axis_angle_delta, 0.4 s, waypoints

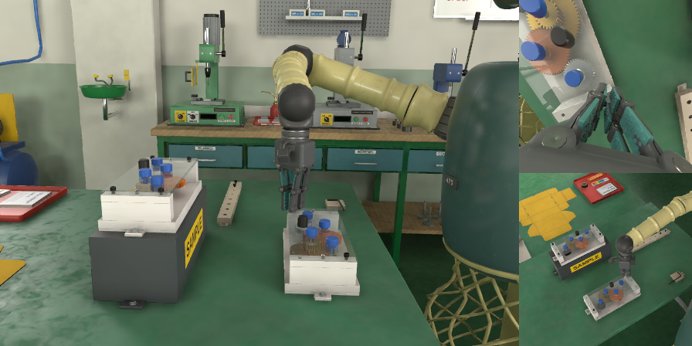R 591 21 943, -1 0 -100, 70 -72 -1, 8. Base. Camera 761 1029 1271, -9 -97 -25, -100 8 2

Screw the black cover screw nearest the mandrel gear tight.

position: 0.1 -0.2 0.0; rotation: 0.00 0.00 -1.00 14.1; gripper: 0.0
base: 0.1 0.0 0.0
